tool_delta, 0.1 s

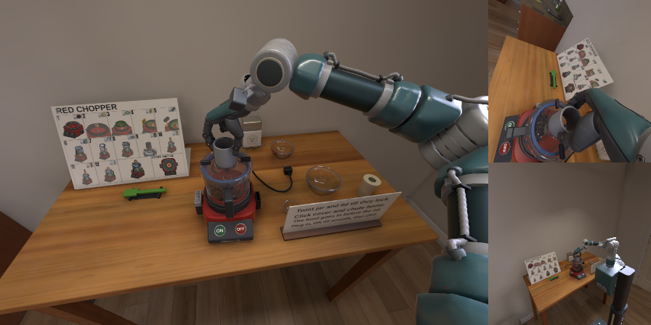R -49 289 378, 0 100 -3, -90 1 44, 45, tips 16 17 124, 24 77 125, 6 77 125, -10 43 56, -22 42 51. Base. Camera 557, 0 67 74, 100 0 0

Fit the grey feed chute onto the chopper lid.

R499500508500500500485t504552476i497470491m499473491r500500500l500500500 B500500500
